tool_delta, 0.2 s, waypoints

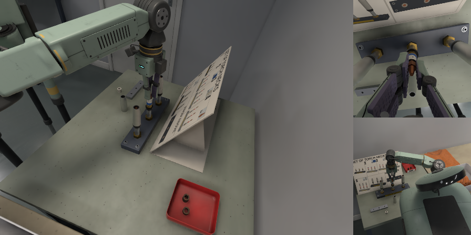R -42 377 471, 0 100 0, -48 0 -88, 10. Base. Camera 526, 10 71 70, 99 -14 0

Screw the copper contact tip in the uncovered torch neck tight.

R500500499500500556490 B500500500
